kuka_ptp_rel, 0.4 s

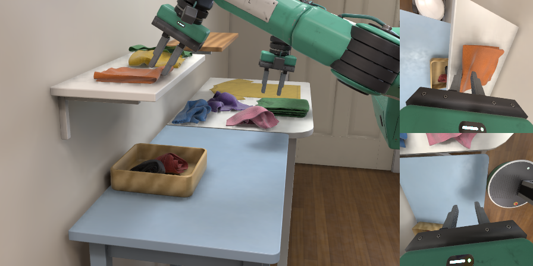R joints 110 43 -95 127 -81 85 -17, 458 -135 985, 14 4 -99, -98 -17 -15, 40. L joints 121 59 -98 91 90 -83 122, 672 411 1147, 50 0 -87, 87 0 50, 22. Torso joints 537. Base. Camera 376 1408 1328, 19 -93 -31, -98 -21 1

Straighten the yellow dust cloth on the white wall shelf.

L: PTP_REL {A1 1.90, A2 -0.39, A3 1.52, A4 -0.45, A5 1.50, A6 -3.54, A7 -0.10}
L: GRIP(25.1)
